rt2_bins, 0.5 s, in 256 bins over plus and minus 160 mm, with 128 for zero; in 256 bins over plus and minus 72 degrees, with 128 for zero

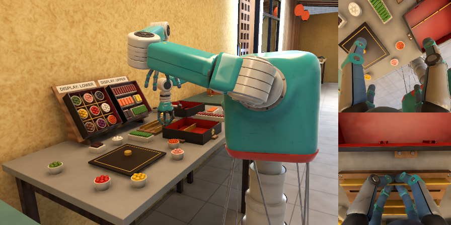R 512 -286 807, 0 0 -100, 84 54 0, 8, tips 0 -10 123, 10 0 123, 0 11 122, -11 0 122. L 417 -40 1052, 0 0 -100, 0 -100 0, 126, tips 0 73 123, 73 0 123, 0 -73 123, -73 0 123. Base. Camera 12 892 1188, 37 -90 -24, -93 -37 -4

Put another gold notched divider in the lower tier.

0 128 128 136 128 128 128 255 128 136 123 117 128 121 128 117 121 139 128 121 128 128 128 128 128 128 0 128 128 128 128 128 128 128 128 128 128 128 128 128 128 128
